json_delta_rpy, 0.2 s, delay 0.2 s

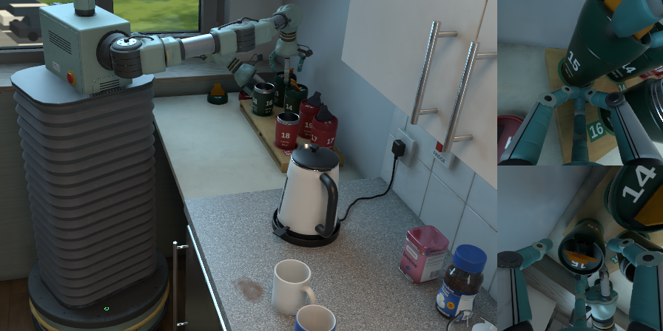R 718 -236 1022, 19 11 -97, -95 27 -16, 93, tips 0 -54 146, 48 28 146, -47 27 146. L 680 -179 920, 42 -71 -56, -19 -67 71, 0, tips 0 8 146, 7 -4 146, -6 -4 147. Base. Camera -810 -1651 1827, 60 62 -51, 74 -66 6

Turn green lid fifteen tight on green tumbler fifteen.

{"right": {"position": {"x": 1.2, "y": 0.7, "z": -2.2}, "grip": 0.56, "thumb": {"thumb_x": 0.0, "thumb_y": 3.1, "thumb_z": 0.0}, "index": {"index_x": -3.0, "index_y": -1.7, "index_z": 0.0}, "middle": {"middle_x": 2.9, "middle_y": -1.7, "middle_z": 0.0}}, "left": {"position": {"x": 3.7, "y": -5.5, "z": 0.0}}}
